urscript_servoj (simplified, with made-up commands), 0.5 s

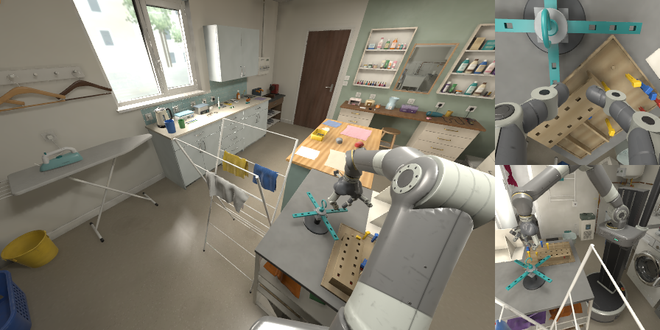R joints 33 34 21 88 -38 68 51, 638 -210 1096, 3 -8 -100, 25 -96 9, 19, tips 0 -22 176, 30 120 161, 0 20 178, -30 124 157. Torso joints 853. Base. Camera 27 169 1738, 80 12 -58, 14 -99 0
servoj([0.5806, 0.6014, 0.3714, 1.5421, -0.6579, 1.1812, 0.8941])
rq_move(223)
set_thumb([0.000, -0.022, 0.176])
set_index([0.030, 0.120, 0.161])
set_middle([0.000, 0.020, 0.178])
set_ring([-0.030, 0.124, 0.157])
set_torso([0.853])
set_base([0.000, 0.000, 0.0000])

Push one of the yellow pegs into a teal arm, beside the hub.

servoj([0.8243, 0.5647, 0.3683, 1.7516, -0.6035, 0.9749, 0.8225])
set_index([0.030, 0.124, 0.158])
set_middle([0.000, 0.021, 0.178])
set_base([0.000, 0.000, 0.0004])
